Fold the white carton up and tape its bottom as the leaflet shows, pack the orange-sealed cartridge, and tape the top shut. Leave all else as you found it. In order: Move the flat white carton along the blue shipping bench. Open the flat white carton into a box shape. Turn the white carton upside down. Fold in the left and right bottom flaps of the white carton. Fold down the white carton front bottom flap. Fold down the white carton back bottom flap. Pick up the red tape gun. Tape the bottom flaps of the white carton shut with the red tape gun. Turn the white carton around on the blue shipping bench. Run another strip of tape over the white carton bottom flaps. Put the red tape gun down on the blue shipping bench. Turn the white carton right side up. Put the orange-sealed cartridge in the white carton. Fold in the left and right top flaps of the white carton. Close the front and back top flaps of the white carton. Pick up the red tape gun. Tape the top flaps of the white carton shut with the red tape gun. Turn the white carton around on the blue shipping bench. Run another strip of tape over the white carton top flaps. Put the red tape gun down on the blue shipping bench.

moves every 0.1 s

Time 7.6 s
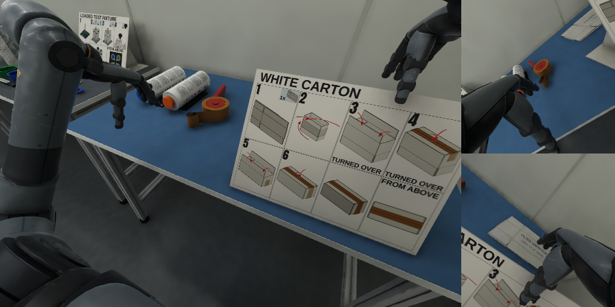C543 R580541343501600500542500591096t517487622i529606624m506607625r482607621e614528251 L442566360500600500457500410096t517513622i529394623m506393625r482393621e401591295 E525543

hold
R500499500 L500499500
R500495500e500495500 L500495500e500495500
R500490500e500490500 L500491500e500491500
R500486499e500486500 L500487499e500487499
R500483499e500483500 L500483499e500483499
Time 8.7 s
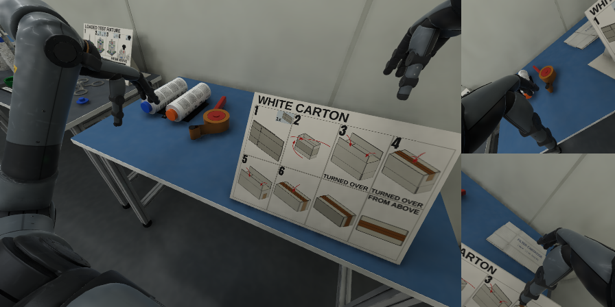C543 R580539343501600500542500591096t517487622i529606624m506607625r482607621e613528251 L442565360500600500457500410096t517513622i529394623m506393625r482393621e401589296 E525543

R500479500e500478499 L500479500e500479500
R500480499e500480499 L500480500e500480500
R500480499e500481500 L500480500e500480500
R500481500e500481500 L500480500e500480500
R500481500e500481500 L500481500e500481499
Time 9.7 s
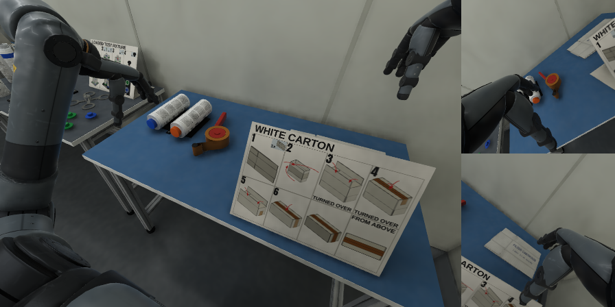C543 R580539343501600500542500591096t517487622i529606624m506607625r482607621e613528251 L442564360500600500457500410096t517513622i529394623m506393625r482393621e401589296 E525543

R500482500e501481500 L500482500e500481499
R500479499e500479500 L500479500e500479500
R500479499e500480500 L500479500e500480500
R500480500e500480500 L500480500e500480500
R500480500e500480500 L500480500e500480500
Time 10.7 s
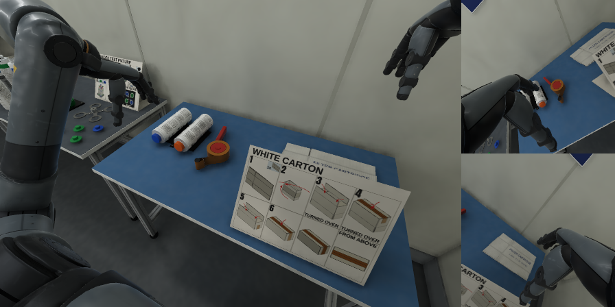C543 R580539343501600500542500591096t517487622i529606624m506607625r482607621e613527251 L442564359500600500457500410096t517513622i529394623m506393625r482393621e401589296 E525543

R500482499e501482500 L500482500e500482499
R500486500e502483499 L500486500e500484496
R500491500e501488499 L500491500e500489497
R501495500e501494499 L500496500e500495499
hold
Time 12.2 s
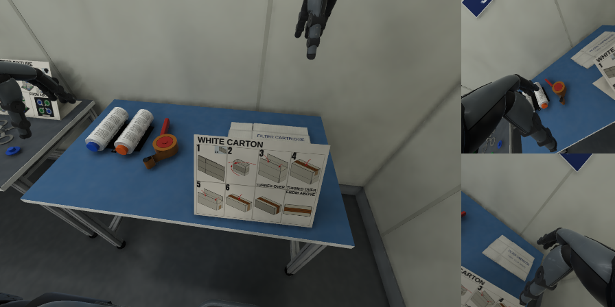C549 R535539365501600500507500600096t517487622i529606624m506607625r482607621e599526291 L400564331500600500491500400096t517513622i529394623m506393625r482393621e384588256 E505549

hold
hold
hold
hold
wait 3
Lt509495502i500496498m500499500
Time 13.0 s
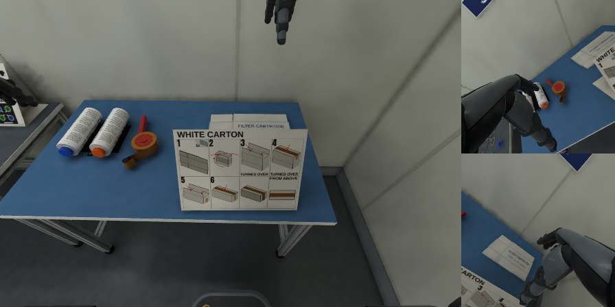C551 R524538368501600500500500600096t517487622i529606623m506607625r482607621e594526298 L392564323500600500499500400096t517513622i529394623m506393625r482393621e383588247 E500550

Lt540471501i502485493m500489498r500496499
Lt559440486i503476486m500477494r499485494
Lt550416466i503470479m500463483r498477488
Lt508411453i503474477m500467480r497474484
Lt485438464i502485485m500482487
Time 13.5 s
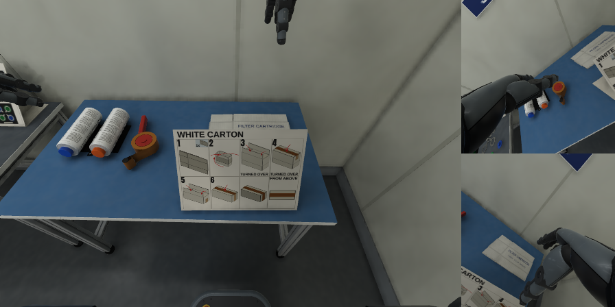C551 R524538368501600500500500600096t517487622i529606623m506607625r482607621e594526298 L392564324500600500499500400042t579417585i533363603m506354607r479367608e383588247 E500550

Lm500492493r499488490
Lt487490495m500496497r499492491
Lt492495498i500496496m500497497
R499500499 Lm500498498
R497501499500500502500
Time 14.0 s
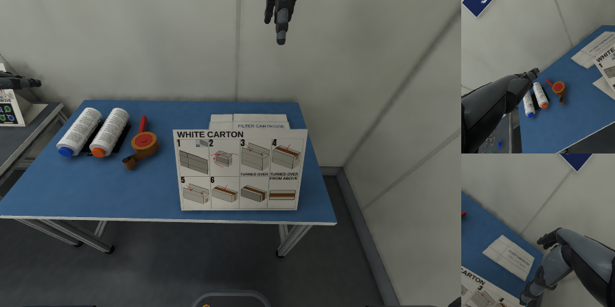C551 R524538368501600500500500600096t517487622i529606624m506607625r482607621e594526298 L392564323500600500499500400028t559397574i533358598m506348602r478357597e383588247 E500550

R494502500499501506500 Lt500500499r500499500
R490503500498501510500 Lt501500500i500500499
R486504500497502513500e501504501 Lt499500500i500499499
R482504499495503516500e502503500 Lt499500500i500500499
R479503498494504520500e502506501
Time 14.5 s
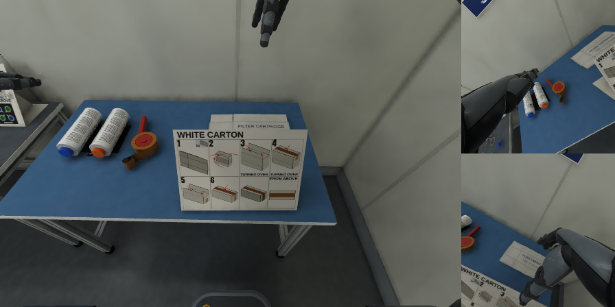C551 R516540367477597494503506600096t517487622i529606623m506607625r482607621e594528299 L392564323500600500499500400028t557397574i533357596m506347601r478356597e383588247 E500550

R476501498492505524500e503510501
R474498498490507527500e503511501
R473495499488508531500e503512501
R473490500485510535500e505515500
R476485503481513537500e505516500
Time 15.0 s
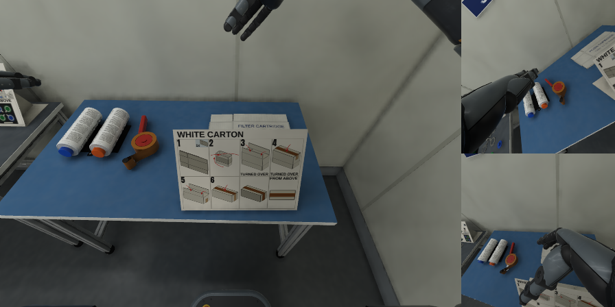C551 R499536366427566483507533594096t517487622i529606623m506607625r482607621e596534299 L392564323500600500499500400028t557397574i533358596m506347601r478356597e383588247 E500550

R481479506477515539500e504515500
R487475511473516543500e506519499
R495472518470518545500e507520498
R506471526465519547500e507520497
R518472534461520549500e506522497
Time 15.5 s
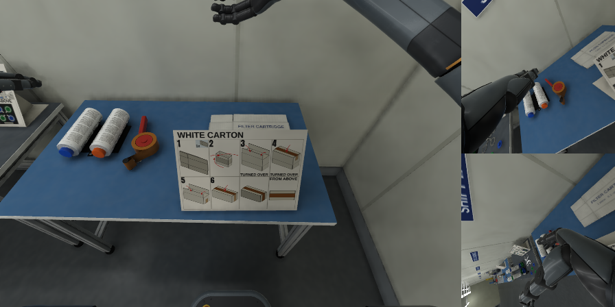C551 R495519376402482500485579559096t517487622i529606623m506607625r482607621e599544299 L392564323500600500499500400028t557397574i533358596m506347601r478356597e383588247 E500550

R529475541457520550500e506520497
R536481543456518551500e505519497
R540488541456515550500e504518497
R539494535456511549500e504514497
R535499530457508547500e503511497
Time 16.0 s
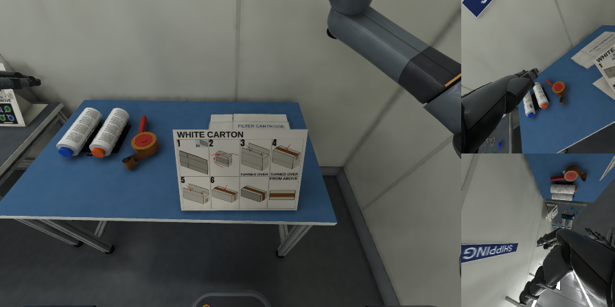C551 R516509400455439565421561503096t517487622i529606623m506607625r482607621e601552297 L392564323500600500499500400028t557397574i533358596m506347601r478356597e382588247 E500550

R531507526457505546500e502509499
R527516524456503546500e502510497
R524526523454503546500e501510498
R520537521453503545500e501509498
R515546516452502544500
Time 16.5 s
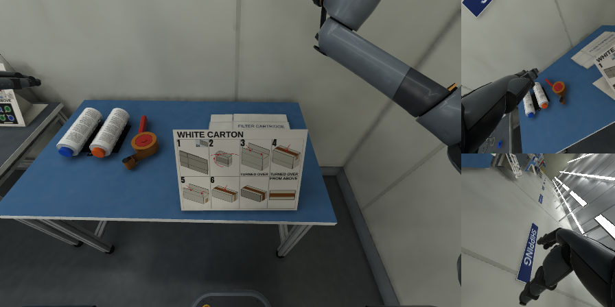C551 R531525415493497600404473492096t517487622i529606623m506607625r482607621e602557296 L392564323500600500499500400028t557397574i533358596m506347601r478356597e383588247 E500550

R509554510451502543500
R506559504449504543500e502509497
R507562499446507544500e503508496
R516560495445512543500e505505495
R528551494447518541500e507502493
